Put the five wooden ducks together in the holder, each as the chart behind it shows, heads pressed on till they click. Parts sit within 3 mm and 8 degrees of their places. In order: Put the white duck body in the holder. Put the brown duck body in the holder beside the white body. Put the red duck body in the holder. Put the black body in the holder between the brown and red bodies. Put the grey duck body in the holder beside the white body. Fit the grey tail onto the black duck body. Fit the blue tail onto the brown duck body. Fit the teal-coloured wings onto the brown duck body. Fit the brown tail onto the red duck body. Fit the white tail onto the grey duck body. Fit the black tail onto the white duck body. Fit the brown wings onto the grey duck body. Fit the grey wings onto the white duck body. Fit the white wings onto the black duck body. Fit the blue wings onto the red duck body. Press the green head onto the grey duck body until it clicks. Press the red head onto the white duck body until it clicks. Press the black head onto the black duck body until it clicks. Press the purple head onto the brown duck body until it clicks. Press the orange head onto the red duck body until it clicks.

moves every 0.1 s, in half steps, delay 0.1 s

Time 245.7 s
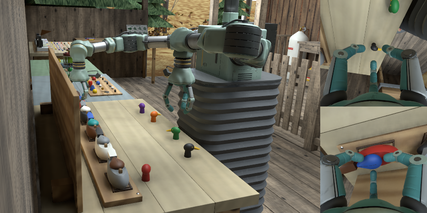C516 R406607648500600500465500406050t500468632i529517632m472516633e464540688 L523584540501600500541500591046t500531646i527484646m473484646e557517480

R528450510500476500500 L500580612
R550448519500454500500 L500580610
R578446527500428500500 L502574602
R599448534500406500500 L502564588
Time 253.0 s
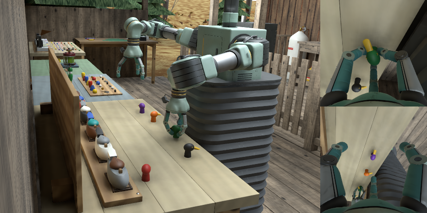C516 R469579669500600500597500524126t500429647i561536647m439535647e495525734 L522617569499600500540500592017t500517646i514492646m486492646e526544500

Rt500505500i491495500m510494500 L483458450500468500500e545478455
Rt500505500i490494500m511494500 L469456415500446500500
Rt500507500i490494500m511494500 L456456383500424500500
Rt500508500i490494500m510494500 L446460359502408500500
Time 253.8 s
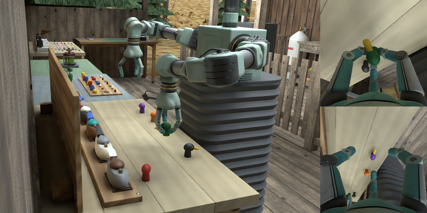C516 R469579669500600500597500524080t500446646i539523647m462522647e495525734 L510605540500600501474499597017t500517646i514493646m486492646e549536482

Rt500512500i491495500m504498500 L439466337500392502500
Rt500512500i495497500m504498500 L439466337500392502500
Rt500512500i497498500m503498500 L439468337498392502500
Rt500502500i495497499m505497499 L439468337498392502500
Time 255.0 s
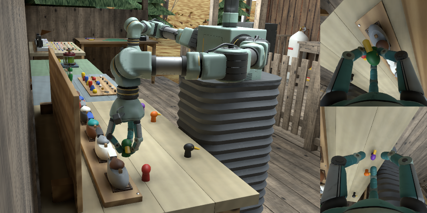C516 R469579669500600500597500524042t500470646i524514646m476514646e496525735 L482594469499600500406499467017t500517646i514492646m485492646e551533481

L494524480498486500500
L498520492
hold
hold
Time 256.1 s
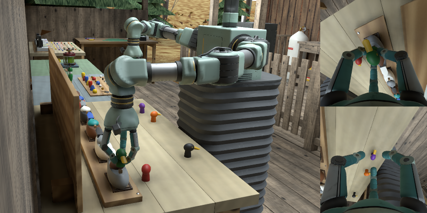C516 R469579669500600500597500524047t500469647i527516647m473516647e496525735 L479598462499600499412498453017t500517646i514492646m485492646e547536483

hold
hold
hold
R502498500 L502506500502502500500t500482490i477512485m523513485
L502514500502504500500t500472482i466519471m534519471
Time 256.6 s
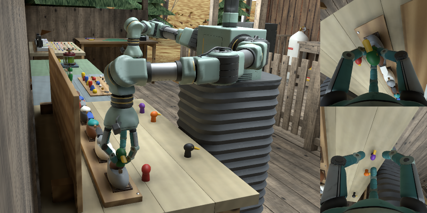C516 R469580669500600500597500524047t500469647i527516647m473516647e496525735 L478598462499600499412498453017t500517646i514492646m485492646e547535483

L502520500502506500500t500469478i462521465m538521465
L502518500502504500500
L502516502
L502512502t500471480i462521464m536523465
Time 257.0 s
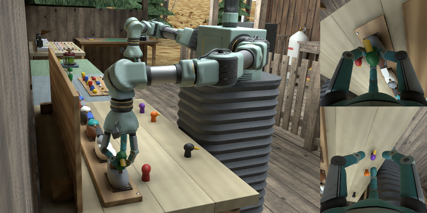C516 R469580669500600500597500524047t500469647i527516647m473516647e496525735 L478600462499600500411499454015t500515645i514492646m487492646e547537483

L502512502
L502510500
hold
hold
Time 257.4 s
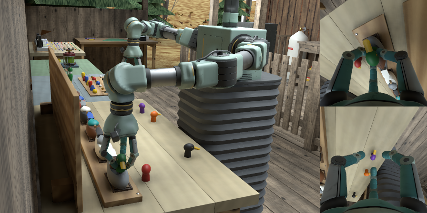C516 R469580669500600500597500524047t500469647i527516647m473516647e496525735 L478603462499600500411499455015t500515644i513492646m487492645e546538483

hold
L504512500
L504520500
L504526500
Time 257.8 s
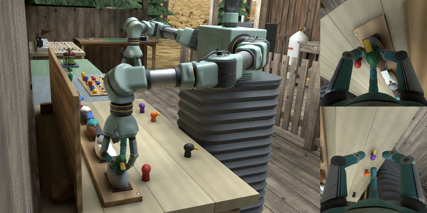C516 R469580669500600500597500524047t500469647i527516647m473516647e496525735 L478603462499600500411499455015t500515644i513492646m487491645e546538484

L504530500
L504528500
L504530500
Li463521466m537521466
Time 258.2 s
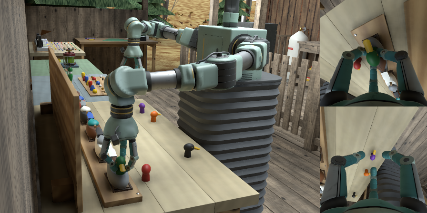C516 R470580670500600500597500524047t500469647i527516647m473516647e495525735 L478605462498600500411498455015t500515644i513492645m487492645e546540484

L504528500
L504518500
L504506500
L504498500
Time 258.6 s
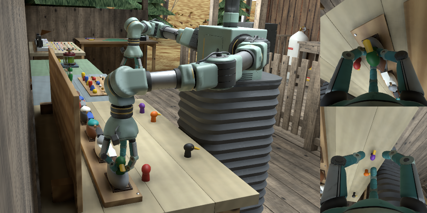C516 R469580670500600500597500524047t500469647i527516647m473516647e495525734 L478605462498600500411498454015t500515644i514492645m487492645e545540484

L504490500
L504490500
hold
hold
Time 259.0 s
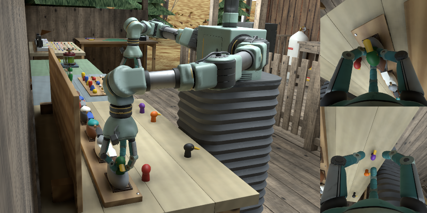C516 R469580669500600500597500524047t500469647i527516647m473516647e495525735 L478604462499600500411500455015t500515644i514493645m487492645e546539484

hold
hold
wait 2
L502498502
L502500502t500477486i470517477m530518477
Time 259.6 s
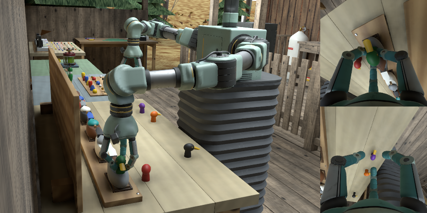C516 R469580669500600500597500524047t500469647i527516647m473516647e496525735 L478604462499600500411499455015t500515644i514493645m487492645e546539483

Lt500492496i488507494m511507494
L504498502t500501500i501500500m499500500
L504494500t500502500i501499500m499499500
L504492500t500502500i502499500m498499500
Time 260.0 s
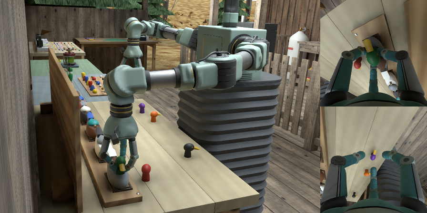C516 R469580669500600500597500524047t500469647i527516647m473516647e496525735 L478604462499600500411499455019t500518645i515492646m485491646e546539484

L502490500t500503499i502498499m497498499
L502486502t500511501i510494500m490494500
L504476502t500510501i512493500
L504468502i511493500m493496501
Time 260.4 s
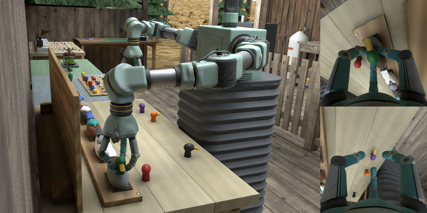C516 R469580669500600500597500524047t500469647i527516647m473516647e496525735 L478603462499600500411499455027t500522645i519489646m482489645e546538483

L504464500t500503501i504497501
L502460500i500500501
L502454502m499500500
L504446502t500502500i499501500m498499500
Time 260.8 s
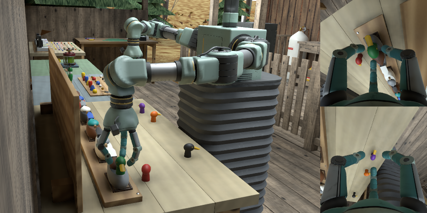C516 R469580669500600500597500524047t500469647i527516647m473516647e496525735 L478597462499600500411499455045t500530647i528484647m475485646e547535483

L506448504500498500500
L508456506500496500500
L514468512500490500500m499500500
L522480522500484500500
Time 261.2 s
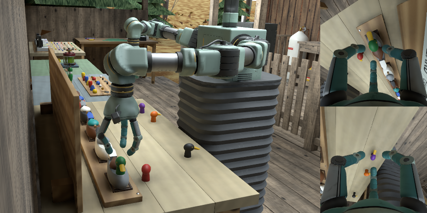C516 R469580669500600500597500524047t500469647i527516647m473516647e496525735 L479590462499600500411499454046t500532646i527485647m473484646e547531483

L537496539500470500500
L553512559500454500500
L567532573500442498500
L573548579502438498500
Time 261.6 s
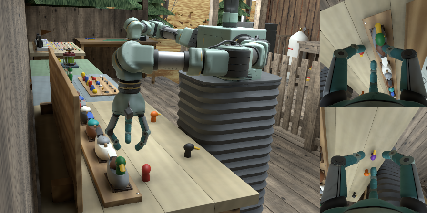C516 R469580669500600500597500524047t500469647i527516647m473516647e496525735 L484590469499600499421499439047t500532646i527485647m473484646e554531480

L565558569502444498500
L553564557502454500500
L535566539500468500500
L522564524500480500500
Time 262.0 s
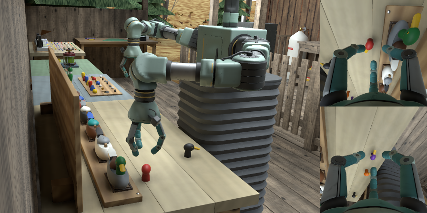C516 R469580669500600500597500524047t500469647i527516647m473516647e496525735 L494599479500600500442499419047t500532646i527485647m473484646e564537475

L512546512
hold
L504508502
hold
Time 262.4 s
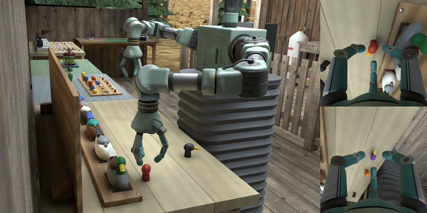C516 R469580669500600500597500524047t500469647i527516647m473516647e496525735 L496606481500600500447500415047t500532646i527485647m473484646e566542475

hold
hold
L502516500502500500500
L500536500
L500554502
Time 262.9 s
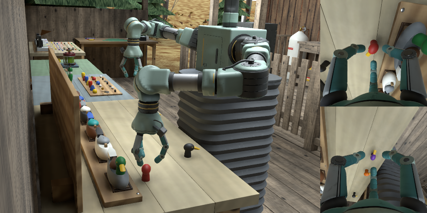C516 R469580669500600500597500524047t500469647i527516647m473516647e496525735 L496607481500600500447500415047t500532646i527485647m473484646e566543475

L500560502
L502552502
L502542500
L502524500
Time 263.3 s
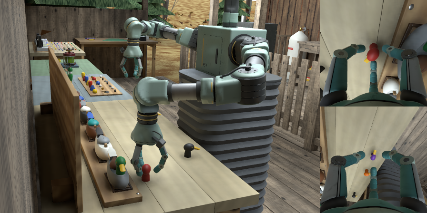C516 R469580669500600500597500524047t500469647i527516647m473516647e496525735 L495616482500600501447501415047t500532646i527485647m473484646e565547476

hold
hold
Lt500496500i496502500m503502500
Lt500495500m504502500
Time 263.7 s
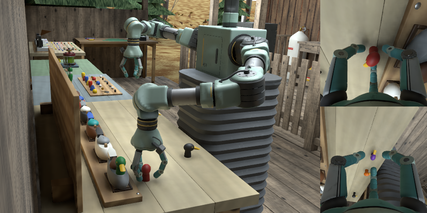C516 R469580669500600500597500524047t500469647i527516647m473516647e496525735 L495619481500600501447500415047t500532646i527485647m473484646e565549476

Li496502500m504502500
Lt500495500i496503500m504502500
Lt500495500i496503500m504502500
Lt500495500i496503500m504502500
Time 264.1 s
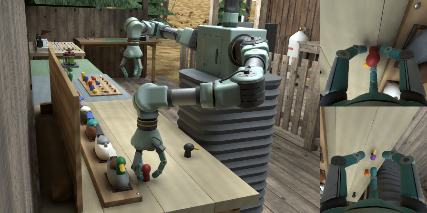C516 R469580669500600500597500524047t500469647i527516647m473516647e496525735 L495619481500600500447500415037t500526646i522487647m477487646e565549476

Lt500495500i495502500m504502500
Lt500495500i495502500m504502500
Lt500495500i495502500m504502500
Lt500495500i495503500m504503500
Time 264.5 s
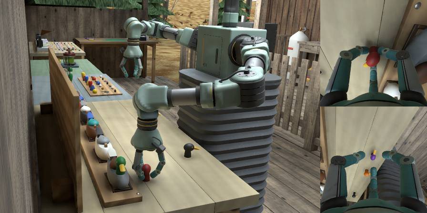C516 R469580669500600500597500524047t500469647i527516647m473516647e496525735 L495619482500600500447500415025t500520646i517490647m481489646e565549476

Lt500495500i495503500m504503500
Lt500499499i498502499m502501499
Lt500495497i492505495m507504496
Lt500491495i488507492m512507493
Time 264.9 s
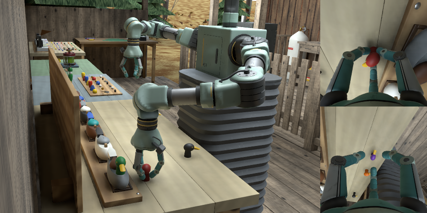C516 R469580669500600500597500524047t500469647i527516647m473516647e496525735 L495619481500600500447500415019t500517647i515491648m484490647e565549476

Lt500489495i486508492m513508493
Li487507493
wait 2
L502488502
L502476502500502500500
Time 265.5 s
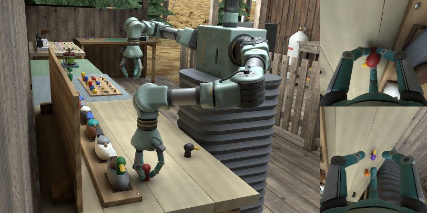C516 R469580669500600500597500524047t500469647i527516647m473516647e496525735 L495619481500600500447500415017t500516646i514492646m485491646e565549476

L498454502500508500500
L494434506500520500500
L484424514500538500500
L474424522500560500500
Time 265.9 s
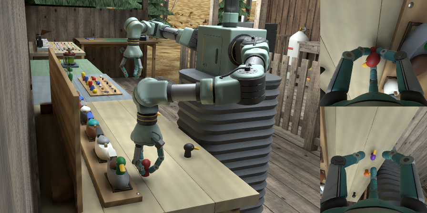C516 R469580669500600500597500524047t500469647i527516647m473516647e496525735 L495614482500600500444500417017t500516646i514492646m485491646e565546476

L463432529500580500500
L455440533500596500500
L451450535500604502500
L449458537500610502500
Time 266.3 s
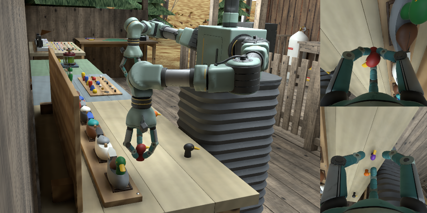C516 R469580669500600500597500524047t500469647i527516647m473516647e496525735 L490603486500600500417500444017t500516646i514492646m485491646e560539477

L449466539500614502500
L447470539500616502500
L447474541500618500500
L445476541500618500500
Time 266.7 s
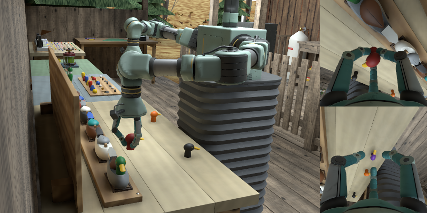C516 R469580669500600500597500524047t500469647i527516647m473516647e496525735 L481598492500600501400500502017t500516646i514492646m485491646e551534480

L445480541500618500500
L445484539500618502500
L447486539502616502500
L449488537502612502500
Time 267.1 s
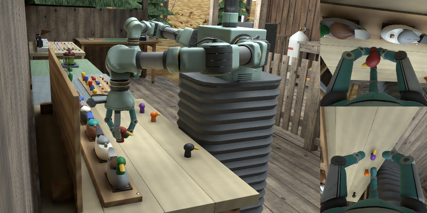C516 R469580669500600500597500524047t500469647i527516647m473516647e496525735 L472595498500600501421500561017t500516646i514492646m485491646e542530486

L455494535500604500500
L459498531500594502500
L468504525500576500500
L476510520500560500500
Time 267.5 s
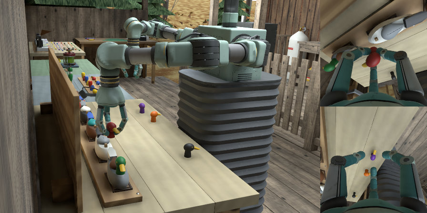C516 R469580669500600500597500524047t500469647i527516647m473516647e496525735 L464594504501600501468499595017t500516646i514492646m485491646e534527492

L484516512500540500500
L492522506500526502500
L498518502
hold
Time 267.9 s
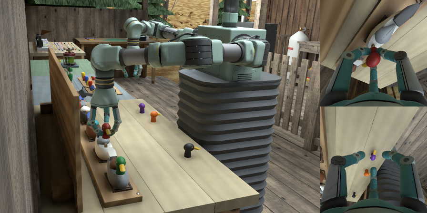C516 R469580669500600500597500524047t500469647i527516647m473516647e496525735 L460596507501600501495499600017t500516646i514492646m485491646e530528496

L504502500500502500500
hold
hold
hold
hold
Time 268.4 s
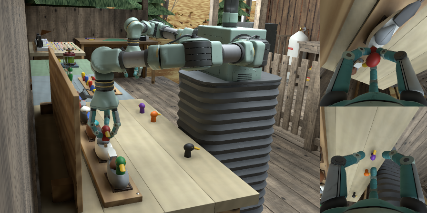C516 R469580669500600500597500524047t500469647i527516647m473516647e496525735 L460598507501600501498499600017t500516646i514492646m485491646e530529496

hold
hold
L504498498
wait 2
L504506496t500482490i478512486m522514486
L504516496500498500500t500471481i466519471m533520472
L504520496t500468477i463521465m537522466
L504520498i463521465
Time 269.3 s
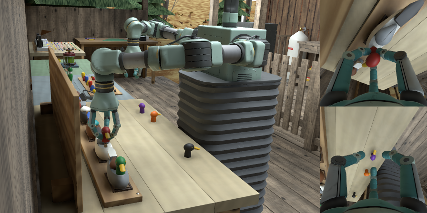C516 R469580669500600500597500524047t500469647i527516647m473516647e496525735 L461599506501600501497499600015t500515645i513492646m485491645e530529496

L502516498t500469478
L502514498
L502512500t500470479
L504512498
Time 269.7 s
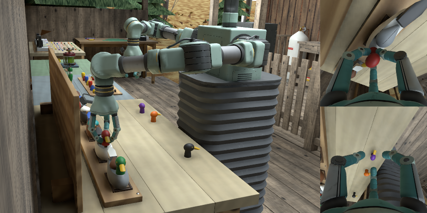C516 R469580669500600500597500524047t500469647i527516647m473516647e496525735 L460602506501600501497499600015t500514645i513492646m486491645e529531496

L504510498
hold
hold
hold
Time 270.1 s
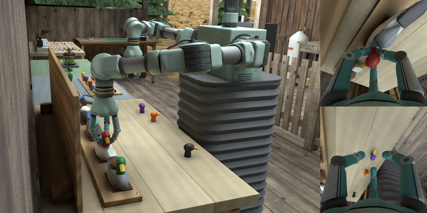C516 R469580670500600500597500524047t500469647i527516647m473516647e496525735 L460603506501600501497499600015t500514645i513492645m485491645e529532496

hold
L504512498
L504522498
L504530498
L504534498
L504536498
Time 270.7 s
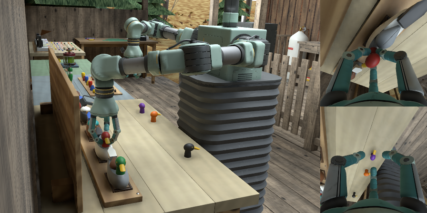C516 R469580670500600500597500524047t500469647i527516647m473516647e496525735 L460603506501600501497499600015t500514645i513492645m486491645e529533496

L504534496
L504530496
L504528496
L504518496
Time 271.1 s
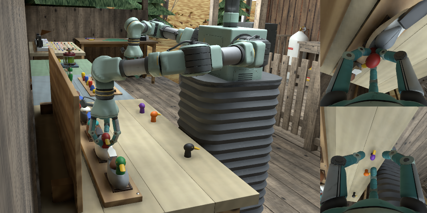C516 R470580670500600500597500524047t500469647i527516647m473516647e495525734 L460605506500600501497499600015t500514645i512492645m485491645e529534496

L504508496
L504498496
L504492498
L504490498
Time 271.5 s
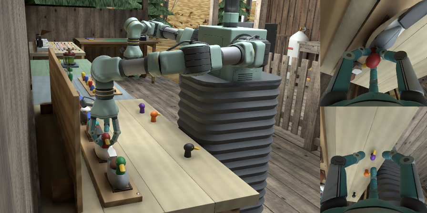C516 R469580669500600500597500524047t500469647i527516647m473516647e495525734 L460605506501600501497499600015t500514645i512492645m485491645e529533496

hold
hold
hold
hold
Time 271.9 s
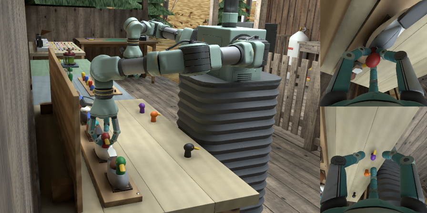C516 R469580669500600500597500524047t500469647i527516647m473516647e496525735 L460604506501600501497499600015t500514645i513492645m486491645e529532496

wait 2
L504500498
L504502500t500476485i470518476m530517477
Lt500491496i488507494m511507494
L504498500t500501500i500499500m499500500
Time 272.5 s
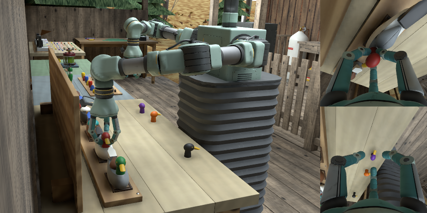C516 R469580669500600500597500524047t500469647i527516647m473516647e496525735 L460604506501600501497499600015t500514645i513492645m486491645e529532496

Lt500502500i501499500m498499500
L504492498t500503500i502499500m498499500
L502490498t500504499i503498499m497499499
L502486498t500512500i511494499m490495500
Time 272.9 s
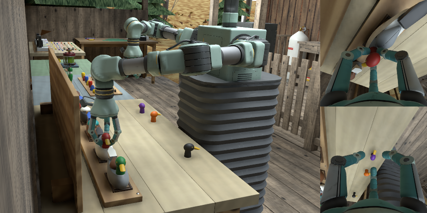C516 R469580669500600500597500524047t500469647i527516647m473516647e496525735 L461604506501600501497499600020t500517645i515491646m483490646e529532496

L502476500t500511501i510494501m489494501
L504468500i508496501m489494501
L504462500m497498501
L504460500m501500500
